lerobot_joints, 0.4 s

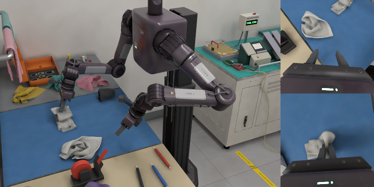R joints 18 3 -11 94 -65 -85 82, 549 -101 846, 39 5 -92, -7 -99 -8, 10. L joints -39 48 30 136 -69 -17 55, 343 250 891, 40 -40 -82, -71 -71 0, 59. Torso joints 732. Base. Camera 734 1334 1744, -36 -79 -50, -91 41 -1
{"right_j1.pos": 17.8, "right_j2.pos": 3.3, "right_j3.pos": -10.7, "right_j4.pos": 93.9, "right_j5.pos": -65.3, "right_j6.pos": -84.5, "right_j7.pos": 81.8, "right_grip.pos": 9, "left_j1.pos": -39.4, "left_j2.pos": 47.6, "left_j3.pos": 29.7, "left_j4.pos": 136.4, "left_j5.pos": -68.9, "left_j6.pos": -17.4, "left_j7.pos": 55.2, "left_grip.pos": 54, "t1.pos": 732.5, "forward.pos": 0.0, "left.pos": 0.0, "turn_left.pos": 0.0}

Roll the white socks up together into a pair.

{"right_j1.pos": 23.5, "right_j2.pos": 2.7, "right_j3.pos": -21.7, "right_j4.pos": 89.1, "right_j5.pos": -61.9, "right_j6.pos": -96.4, "right_j7.pos": 82.4, "right_grip.pos": 7, "left_j1.pos": -39.4, "left_j2.pos": 47.6, "left_j3.pos": 29.7, "left_j4.pos": 136.4, "left_j5.pos": -68.9, "left_j6.pos": -17.4, "left_j7.pos": 55.3, "left_grip.pos": 54, "t1.pos": 732.5, "forward.pos": 0.0, "left.pos": 0.0, "turn_left.pos": 0.0}
